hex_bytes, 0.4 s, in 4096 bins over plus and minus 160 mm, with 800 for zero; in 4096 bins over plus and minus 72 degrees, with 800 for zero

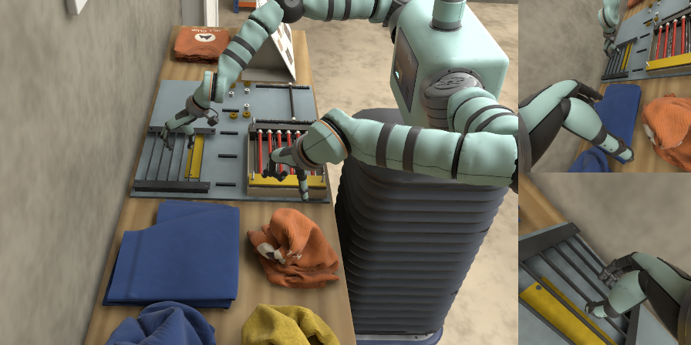R -178 862 1095, 1 100 -1, -100 1 -5, 38, tips 13 12 105, 20 63 105, 5 64 105. L 80 666 732, 0 100 0, 77 0 -64, 61, tips 13 11 103, 13 -89 104, 5 -36 62. Base. Camera 927, 3 66 75, 100 -5 0

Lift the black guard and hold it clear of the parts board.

7C785A7F97FC7EF82A8A38007F080080082680080082B8018008008008008008003E6800800800800800800800800800800800800
